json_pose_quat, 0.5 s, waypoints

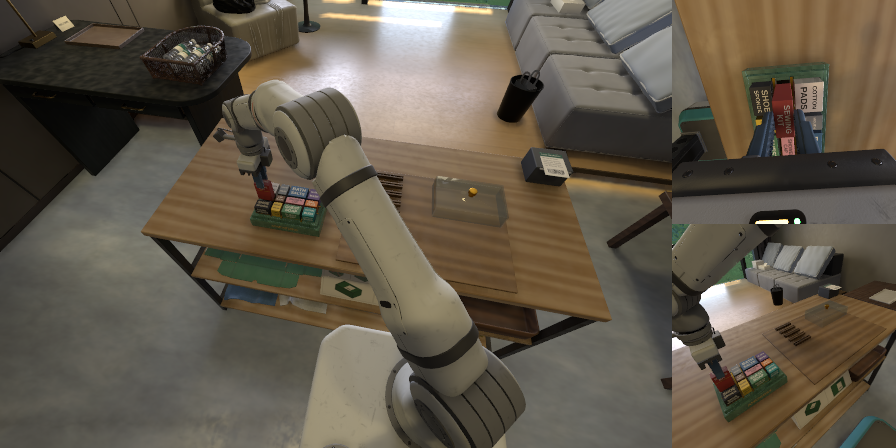R 535 490 148, 0 0 -100, 100 -1 0, 22. Base. Camera -5 164 769, 56 11 -82, 19 -98 0
{"arm": {"position": [0.535, 0.490, 0.148], "rotation": [0.001, -0.710, -0.704, 0.001], "gripper": 0.022}, "base": [0.000, 0.000, 0.000]}

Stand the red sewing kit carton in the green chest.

{"arm": {"position": [0.535, 0.490, 0.094], "rotation": [0.001, -0.710, -0.704, 0.000], "gripper": 0.018}}
